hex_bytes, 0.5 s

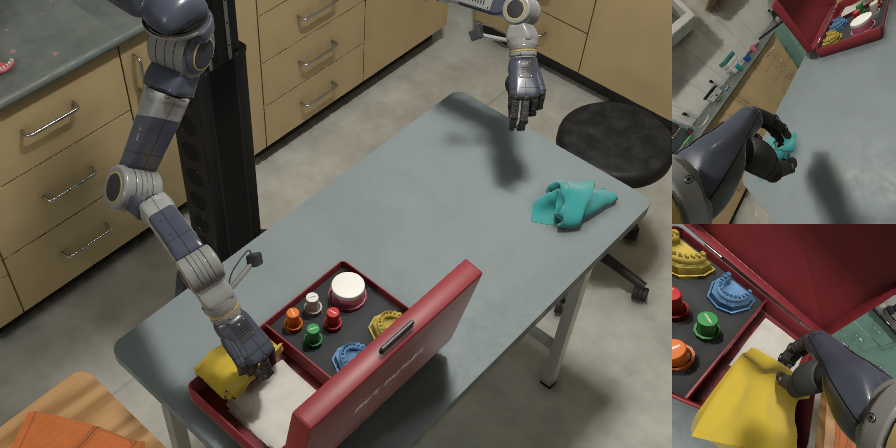R -145 1471 969, -2 100 2, 72 3 -69, 1, tips 13 42 123, 23 57 125, 7 57 125, -10 43 56, -22 41 51. L 399 1380 1559, 1 99 -14, -5 14 99, 30, tips 15 -24 124, 24 -69 126, 7 -69 126, -10 -40 66, -21 -39 60. Base. Camera 2353, 0 74 67, 100 0 0

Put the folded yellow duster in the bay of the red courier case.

807A869418CE7F37FFFFF800800800800800800800800800800800800800800800800800800800800800B03800800800800800800800800800800800800800800800800800800
